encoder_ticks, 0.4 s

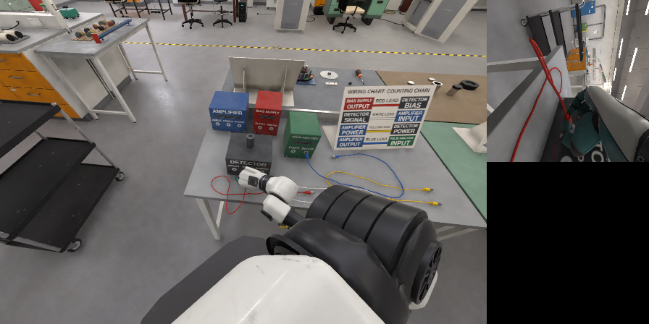R joints -33 24 125 9 -30 -40, 358 -312 909, 57 -40 -71, 68 72 14, 3, tips 19 33 107, 19 58 108, 6 45 62, -11 43 56, -22 42 51. Torso joints 441. Base. Head -38 52. Camera 49 -52 1536, 48 -38 -79, -62 -79 0
1676,2321,3471,2153,1712,1597,3,19,33,107,19,58,108,6,45,62,-11,43,56,-22,42,51,441,0,0,2048,1615,2640

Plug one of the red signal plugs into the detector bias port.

1693,2346,3453,2167,1714,1615,0,19,41,103,20,49,103,6,44,63,-11,44,56,-21,41,51,441,0,0,2048,1615,2640
